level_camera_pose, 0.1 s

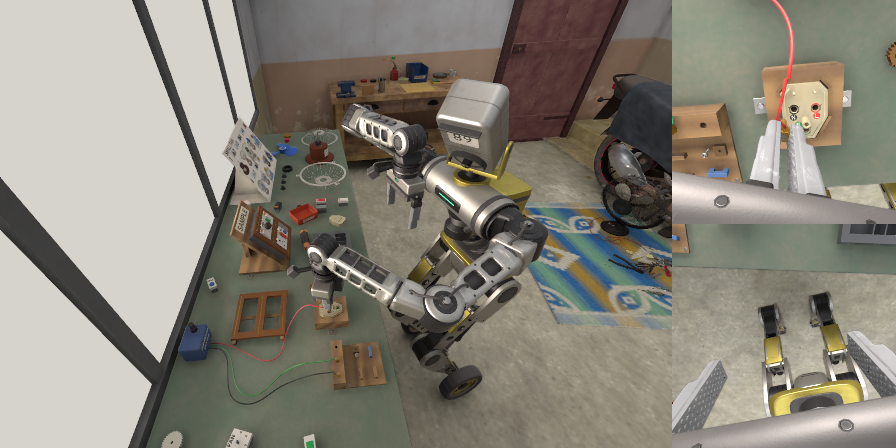R 157 508 667, 0 100 0, -34 0 94, 110. L -53 711 520, 0 100 -1, 23 1 97, 8. Base. Camera 808, -3 63 77, 100 5 0
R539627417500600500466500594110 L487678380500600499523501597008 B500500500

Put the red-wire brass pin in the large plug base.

L485679388500600500521500598000
